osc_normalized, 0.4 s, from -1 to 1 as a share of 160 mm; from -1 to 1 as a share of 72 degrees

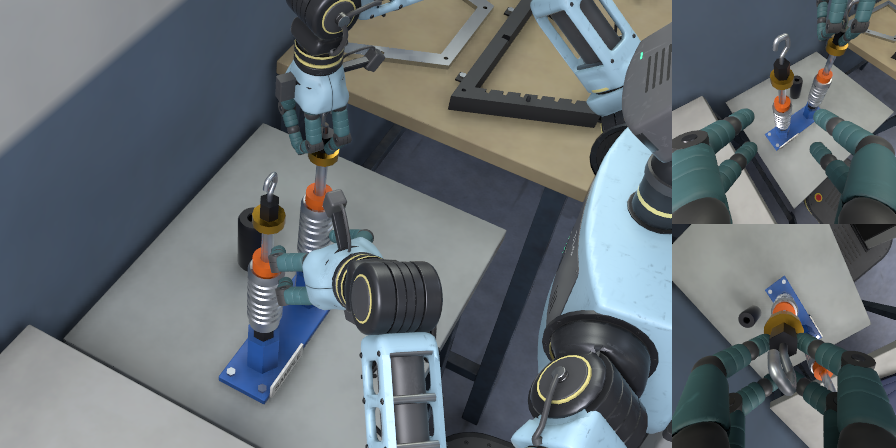R 480 -40 1057, 0 -1 -100, -75 67 -1, 17, tips 18 -17 130, 19 17 130, -19 5 126, -19 -5 126. L 400 170 1085, 53 -55 -64, -72 -69 0, 54, tips 19 35 131, 19 -35 131, -19 -35 131, -19 35 131. Base. Camera 212 811 1897, 17 -65 -74, -94 -34 8

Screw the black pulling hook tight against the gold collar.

[0.019, -0.094, 0.000, 0.006, -0.005, -0.644, 0.95, 0.001, 0.000, 0.006, -0.006, 0.008, 0.007, 0.000, 0.000, 0.000, 0.000, 0.000, 0.000, 0.000, 0.000, 0.000, 0.000, 0.000, 0.000, 0.03, 0.000, 0.000, 0.000, 0.000, 0.000, 0.000, 0.000, 0.000, 0.000, 0.000, 0.000, 0.000, 0.000, 0.000, 0.000]
